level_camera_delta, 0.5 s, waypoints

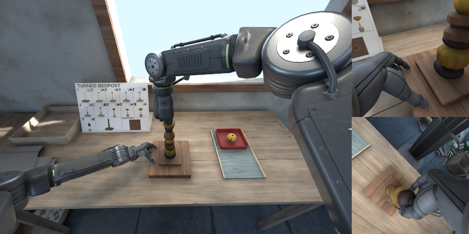R -27 347 385, -3 87 49, 6 49 -87, 21, tips 11 15 104, 13 60 105, 6 37 60, -8 34 53, -18 33 48. L -109 610 391, 58 82 -1, -2 0 -100, 51, tips 15 4 105, 13 -82 106, 5 -36 61, -8 -34 54, -18 -33 49. Base. Head 0 42. Camera 1434, 0 67 74, 100 0 0

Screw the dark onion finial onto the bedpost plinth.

R496500502500648500485t503518496i501485496m500500496r500500497l500500497 L500502500500500501499t498499500i499500500m500500500l501500499 B500500500
